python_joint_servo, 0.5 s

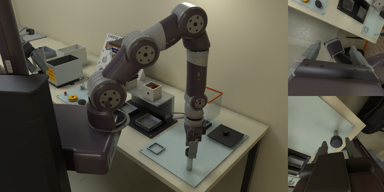R joints 65 43 10 125 3 3 15, 186 -463 105, 0 1 -100, -99 -12 0, 60. L joints 19 7 2 130 38 45 105, 367 189 338, 17 -40 -90, -49 -83 27, 94. Torso joints 777. Base. Camera -637 -394 792, 87 11 -49, 12 -99 -2
right.servo_j([1.142, 0.753, 0.168, 2.177, 0.044, 0.052, 0.259])
right.gripper.move(0.060)
left.servo_j([0.326, 0.131, 0.030, 2.273, 0.663, 0.783, 1.834])
left.gripper.move(0.094)
torso.move(0.777)
base.move(0.000, 0.000, 0.000)

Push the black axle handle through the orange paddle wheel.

right.servo_j([1.142, 0.776, 0.195, 2.152, 0.080, 0.025, 0.223])
